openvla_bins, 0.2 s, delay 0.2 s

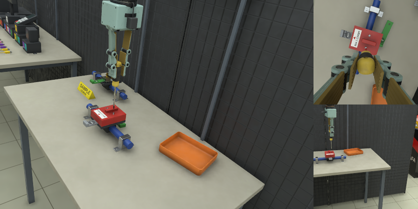R -149 -131 958, -16 87 47, 65 -27 71, 32. Base. Camera 651, 16 -87 -47

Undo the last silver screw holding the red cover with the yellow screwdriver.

125 126 131 118 182 157 0 128 128 128
